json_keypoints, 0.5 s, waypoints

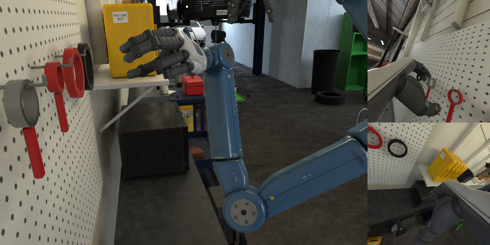R 600 58 834, 0 0 -100, 100 0 0, 136, tips 21 -15 175, 30 148 177, 6 149 178, -18 150 173, -40 147 146. L 636 638 750, 55 79 -27, 58 -59 -55, 92, tips 21 -10 177, 33 -123 178, 9 -123 178, -14 -57 94, -31 -55 85. Camera 135 1117 851, 56 -75 -35, -81 -59 -3
{"right": {"points": [600.4, 58.1, 954.3, 522.1, 58.0, 834.4, 678.4, 58.0, 834.2], "thumb": [21.2, -15.5, 175.3], "index": [29.9, 148.5, 177.0], "middle": [5.6, 149.2, 177.9], "ring": [-17.8, 149.7, 172.7], "little": [-39.9, 147.0, 145.9]}, "left": {"points": [570.3, 543.1, 782.6, 669.1, 604.7, 719.5, 603.7, 671.2, 781.2], "thumb": [21.2, -9.7, 176.8], "index": [33.4, -122.8, 178.2], "middle": [9.0, -123.0, 178.0], "ring": [-14.2, -57.3, 93.6], "little": [-30.6, -55.3, 84.7]}}

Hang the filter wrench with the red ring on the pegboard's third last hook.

{"right": {"points": [600.5, 60.0, 954.3, 522.3, 60.0, 834.3, 678.6, 59.9, 834.3]}, "left": {"points": [571.4, 544.7, 782.3, 669.9, 606.8, 719.2, 604.0, 673.0, 780.9], "thumb": [21.3, -10.5, 176.9], "index": [33.3, -122.9, 178.2], "middle": [8.9, -122.7, 178.0], "ring": [-14.2, -57.6, 93.0], "little": [-30.0, -55.8, 84.4]}}
